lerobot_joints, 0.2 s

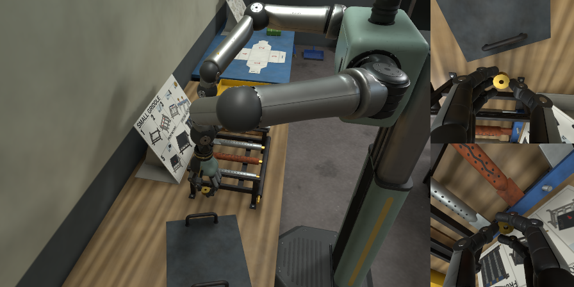R joints 93 7 -123 77 -59 10 112, 564 -49 110, 0 0 -100, 66 76 0, 22, tips 0 -14 142, 23 -2 139, 0 26 147, -23 -3 139. L joints 97 36 -126 100 -59 1 -27, 506 224 115, -1 0 -100, 100 0 -1, 25, tips 0 20 145, 23 -15 146, 0 -22 148, -23 -15 146. Torso joints 819. Base. Camera 285 985 933, 18 -76 -62, -97 -23 -1
{"right_j1.pos": 93.3, "right_j2.pos": 7.2, "right_j3.pos": -122.6, "right_j4.pos": 76.9, "right_j5.pos": -59.4, "right_j6.pos": 9.8, "right_j7.pos": 112.5, "right_grip.pos": 18, "right_thumb_x.pos": 0.0, "right_thumb_y.pos": -14.2, "right_thumb_z.pos": 142.4, "right_index_x.pos": 23.0, "right_index_y.pos": -2.0, "right_index_z.pos": 139.4, "right_middle_x.pos": 0.0, "right_middle_y.pos": 25.7, "right_middle_z.pos": 147.5, "right_ring_x.pos": -23.0, "right_ring_y.pos": -3.0, "right_ring_z.pos": 138.9, "left_j1.pos": 97.5, "left_j2.pos": 36.1, "left_j3.pos": -125.5, "left_j4.pos": 100.5, "left_j5.pos": -58.7, "left_j6.pos": 0.8, "left_j7.pos": -27.5, "left_grip.pos": 19, "left_thumb_x.pos": 0.0, "left_thumb_y.pos": 20.1, "left_thumb_z.pos": 145.2, "left_index_x.pos": 23.0, "left_index_y.pos": -15.1, "left_index_z.pos": 146.0, "left_middle_x.pos": 0.0, "left_middle_y.pos": -22.1, "left_middle_z.pos": 147.9, "left_ring_x.pos": -23.0, "left_ring_y.pos": -15.0, "left_ring_z.pos": 145.8, "t1.pos": 818.8, "forward.pos": 0.0, "left.pos": 0.0, "turn_left.pos": 0.0}

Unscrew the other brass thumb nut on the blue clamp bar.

{"right_j1.pos": 95.6, "right_j2.pos": 5.3, "right_j3.pos": -126.8, "right_j4.pos": 76.9, "right_j5.pos": -55.6, "right_j6.pos": 12.8, "right_j7.pos": 86.8, "right_grip.pos": 6, "right_thumb_x.pos": 0.0, "right_thumb_y.pos": 6.8, "right_thumb_z.pos": 132.4, "right_index_x.pos": 23.0, "right_index_y.pos": 1.3, "right_index_z.pos": 140.7, "right_middle_x.pos": 0.0, "right_middle_y.pos": -4.3, "right_middle_z.pos": 136.5, "right_ring_x.pos": -23.0, "right_ring_y.pos": 0.1, "right_ring_z.pos": 140.3, "left_j1.pos": 89.8, "left_j2.pos": 35.6, "left_j3.pos": -122.8, "left_j4.pos": 95.7, "left_j5.pos": -57.5, "left_j6.pos": -3.2, "left_j7.pos": -30.8, "left_grip.pos": 8, "left_thumb_x.pos": 0.0, "left_thumb_y.pos": 16.7, "left_thumb_z.pos": 144.2, "left_index_x.pos": 23.0, "left_index_y.pos": -16.6, "left_index_z.pos": 145.9, "left_middle_x.pos": 0.0, "left_middle_y.pos": -12.6, "left_middle_z.pos": 145.0, "left_ring_x.pos": -23.0, "left_ring_y.pos": -16.6, "left_ring_z.pos": 145.4, "t1.pos": 819.0, "forward.pos": 0.0, "left.pos": 0.1, "turn_left.pos": 0.0}
